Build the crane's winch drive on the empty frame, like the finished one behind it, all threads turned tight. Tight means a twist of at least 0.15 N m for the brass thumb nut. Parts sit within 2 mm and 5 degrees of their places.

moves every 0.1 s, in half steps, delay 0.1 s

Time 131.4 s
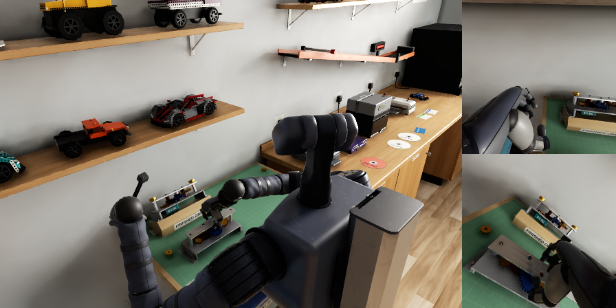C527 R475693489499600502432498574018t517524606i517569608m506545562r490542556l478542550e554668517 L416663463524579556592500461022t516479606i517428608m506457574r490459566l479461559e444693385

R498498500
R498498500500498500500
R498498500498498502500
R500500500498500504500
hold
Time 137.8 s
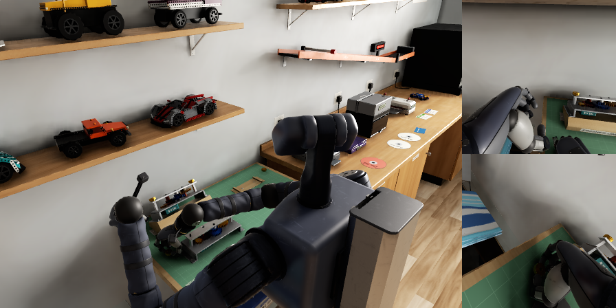C527 R436710470500600500408500539010t517528606i518563607m506544570r490540562l479539556e530669500 L416663463524579556592500461022t516479606i517428608m506457574r490459566l479461559e444693386

R504434500500490500500m500500497r500500497e496466518
R514420499500482500500m500500497r500501497l500500498
R528420503500476500500
R546432505500474500500m500500497r500501497l500500498
R562452507500474500500
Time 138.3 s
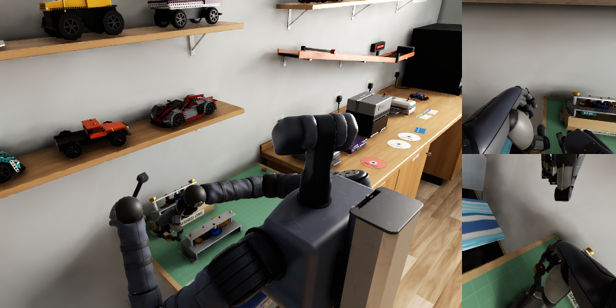C527 R441691471500600500403500524010t517529606i518564608m506544566r490541558l479540553e533660508 L416663463524579556592500461022t516479606i517428608m506457574r490459566l479461559e444693385

R570474507500476500500
R564494507498480498500t501506497m500501498r499501499l500501499
R546508503498484498500
R526512501
R510506501500496500500
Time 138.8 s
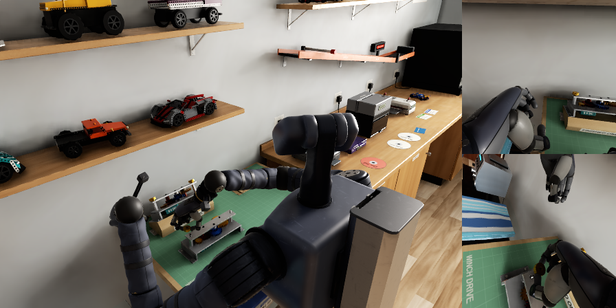C527 R456687472500600500400500506010t518529606i518564608m506545563r490542556l478541551e545661515 L416663463524579556592500461022t516479606i517428608m506457574r490459566l479461559e444693385

R502502500
hold
hold
R500506500
R502512502500500502500
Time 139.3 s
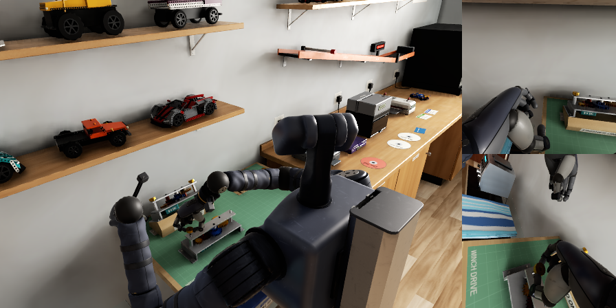C527 R457688472500600500400500504010t518529606i518564608m506545562r490542556l478541551e546662515 L416663463524579556592500461022t516479606i517428608m506457574r490459566l479461559e444693385

R502512502
R500508500
R500506500
R500506500
R500508500
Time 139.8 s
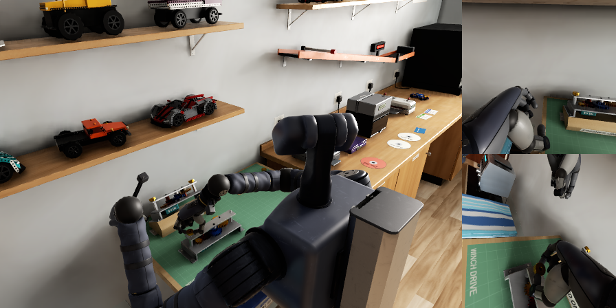C527 R457691472499600500400499504010t518529606i518564608m506545562r490542556l478541551e547663515 L416663463524579556592500461022t516479606i517428608m506457574r490459566l479461559e444693385

R500508500500504500500
R502504500500516500500e494500497
R502502500500530500500
R500500498500536500500
R500500498500538500500
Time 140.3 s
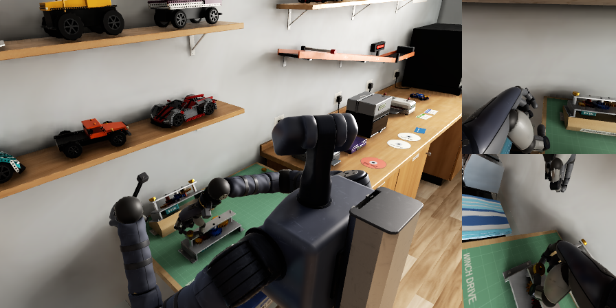C527 R457692472499600500403499523010t518529606i518564608m506545562r490542556l478541551e545665514 L416663463524579556592500461022t516479606i517428608m506457574r490459566l479461559e444693386

R502500500500538500500
R502500500500536500500
R500498498500522500500
hold
hold
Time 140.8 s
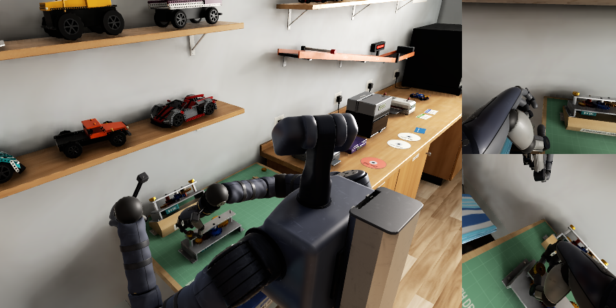C527 R457692472499600500411499546010t518529606i518564608m506545562r490542556l478541551e541666510 L416663463524579556592500461022t516479606i517428608m506457574r490459566l479461559e444693386

R521496508502486500500t500504498i501493497l500501500
R534492518502474500500t500501499i500498499l500501500
R501496524500468498500t499498501i500499500l500499500
R460498520498466500500t500495501i500501499l500499500e495478508
R462498494500468500500t499493501i499506500m500500502r500499501l500499501
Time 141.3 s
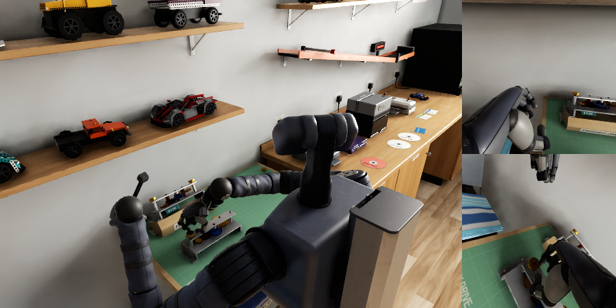C527 R456691477499600500403499526010t517529606i518564608m506545562r490542556l478541551e545664514 L416663464524580556592500461022t516479606i517428608m506457574r490459566l479461559e444693386

R488500464500468500500t500495502m500499506r500499504l501499504
R491500449500466500500t503497500
R492500445500466500500t507499500r500499503
R516502459500468500500t509501498 L497500494
R545502489500470500500t505502498r500500501
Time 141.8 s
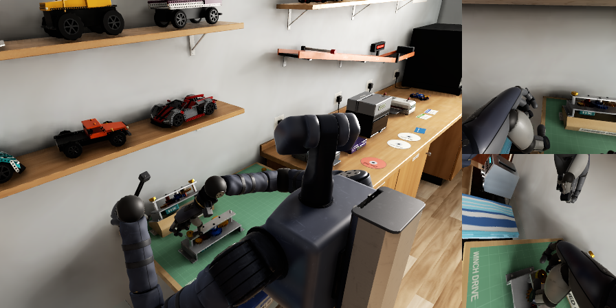C527 R457691467500600500400500492018t518524606i517570608m506544568r490541561l478540555e544663514 L415663463524579556592500461022t516479606i517428608m506457574r490459566l479461559e444693385

R536500520500482500500t501501500m500500502r500500502l500500502
R506498539t499501500m500500504 L508498505
R497498544m500500504r500499503
R499502548i500496499r500500502l501500502
R477504530t499500500i500494498r500500502
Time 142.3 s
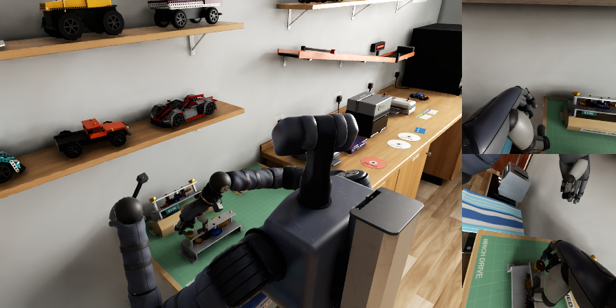C527 R459691475500600501401500487019t518524606i516573609m506544572r490540564l478540557e551662518 L415664463524579556592500461022t516479606i517428608m506457574r490459566l479461559e444693385

R453502507i501495498 L506498505
R468500478i500499500m500500501r500500501l500500501 L500500498
R500500462500500500500r500500501
R507500452i500501501m500500501
R501502448t507501500 L502498500
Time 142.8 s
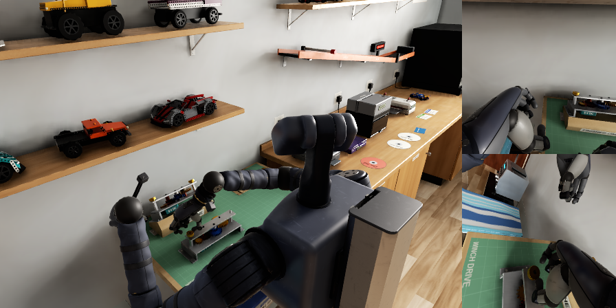C527 R455691472500600500401500487019t511523607i517569608m506543573r490540565l478539559e546662515 L416663464524580556592500461022t516479606i517428608m506457574r490459566l479461559e444693386

R518502462t508502500 L496500496
R541502490t505503499e532500517
R532500521t501501500 L498500500
R506498541t499500500 L508496505
R497498544t498500500
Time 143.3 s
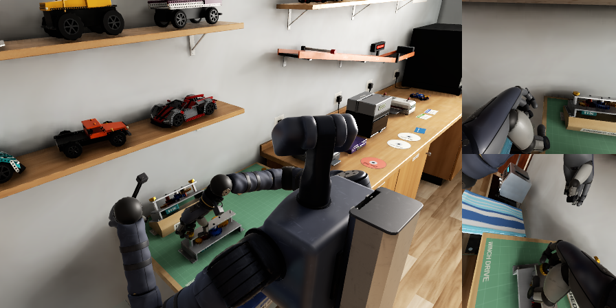C527 R460691470499600500401499486018t519525607i518573609m506544574r490540566l478539559e549662517 L416663463524579556592500461022t516479606i517428608m506457574r490459566l479461559e444693385

R501500548
R477502530i500494498
R453502507i500495498 L504498502
R468502478i500499500
R498500460
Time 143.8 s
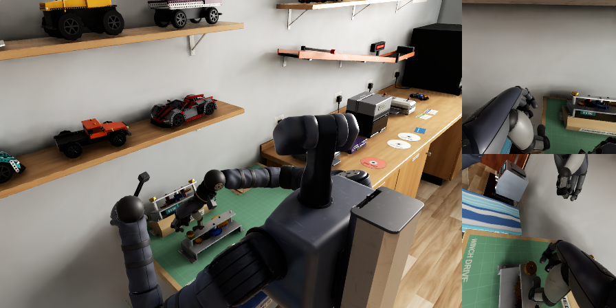C527 R453692475500600500401500487017t515524606i517568607m506544574r490540566l478539559e546661516 L416663464524580556592500461022t516479606i517428608m506457574r490459566l479461559e444693386

R505500452i500501500
R501500448t507501500
R520502462t509502499 L497500494
R543502488t506504497
R532500521t501501499l501500501
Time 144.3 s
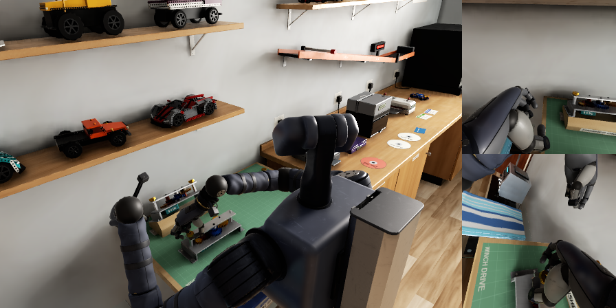C527 R459692467500600500401500487017t519524606i517569607m506544574r490540566l478539559e548663516 L415664463524579556592500461022t516479606i517428608m506457574r490459566l479461559e444693385

R506498541t498500500 L507498507
R497498544
R499502548 L496502500
R477504530i499494499
R453502507i500495499 L504498502
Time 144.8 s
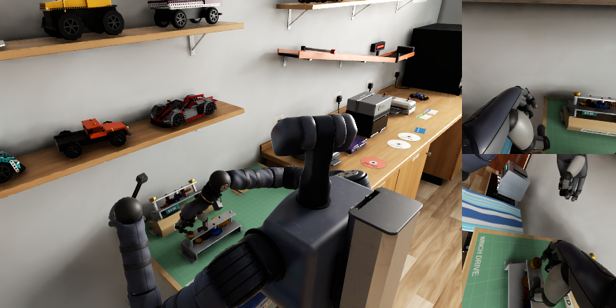C527 R457692477500600500401500487018t517524606i517570608m506544574r490540566l479539560e550662518 L416664464524580556592500461022t516479606i517428608m506457574r490459566l479461559e444693385

R468500478i500499500
R498500462
R505500452e487500493
R501502448t507501500
R520502462t508503499 L497500494
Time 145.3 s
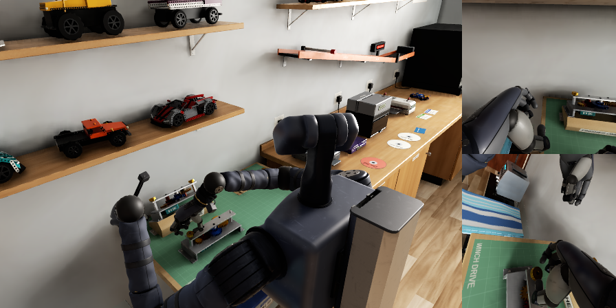C527 R455691469500600500401500487020t514522608i517569608m506544574r490540566l479539560e544661515 L417663464524580556592500460022t516479606i517428608m506457574r490459566l479461559e444693386

R543502490t506504498
R532500521t501501499
R504498537t499500500 L508498505
R491498527t498499500
hold
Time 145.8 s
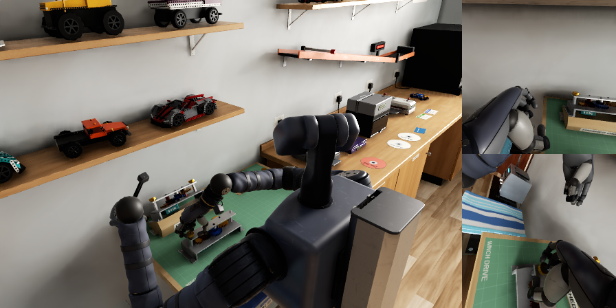C527 R459691471500600500401500487018t518525606i517572609m506544574r490540566l479539560e549662517 L416663463524579556592500461022t516479606i517428608m506457574r490459566l479461559e444693385

R499502508i500496499
R503500506
Ri500496499
R503500506
R508502521i500495498
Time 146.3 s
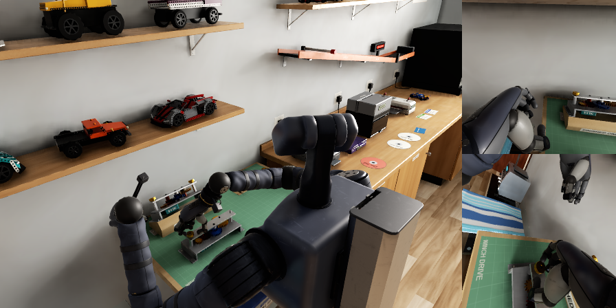C527 R459691472500600500401500487019t517524606i517572608m506544574r490540566l479539560e549662517 L416664463524579556592500461022t516479606i517428608m506457574r490459566l479461559e444693385

R509502533i501494498
R479502524
R451502503
R466502478i500500501
R500500462i500502501
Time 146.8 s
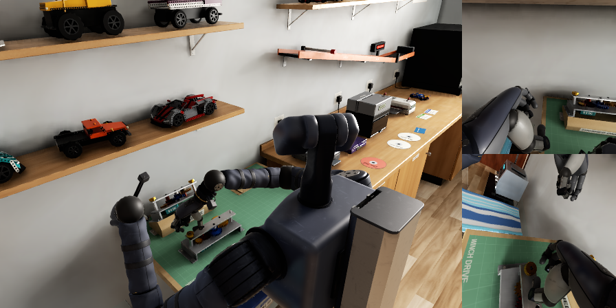C527 R453692475500600500401500487017t515523606i517567607m506544574r490540566l479539560e546661516 L416664463524579556592500461022t516479606i517428608m506457574r490459566l479461559e444693386

R507500452i500503501
R500500448t506501500
R518500464t507503499
R543502492 L492502495
R534500522t500501500
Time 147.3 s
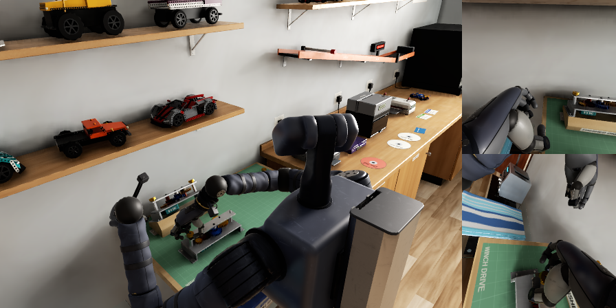C527 R459692467500600500401500487017t519525606i517570608m506544574r490540566l479539560e548663516 L415664463524579556592500461022t516479606i517428608m506457574r490459566l479461559e444693385

R506498539 L506498505
R497498544e517486514 L502500502
R499500548i499496499
R477504530t499499500i499494498
R451504507i499495499
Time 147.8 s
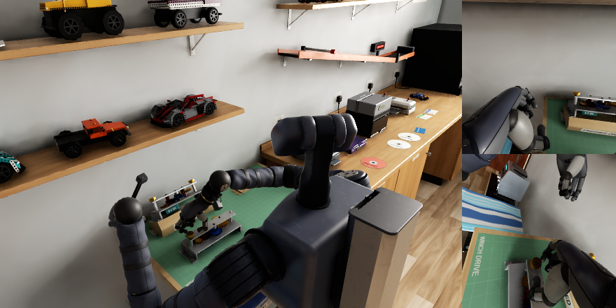C527 R458692477500600500401500487017t517525606i517570608m506544574r490540566l479539560e550661518 L416664464524580556592500461022t516479606i517428608m506457574r490459566l479461559e444693385

R468500478i500499500
R500500462
R507500452i500501500
R502500448t507501500
R520502462t509503499 L497500494
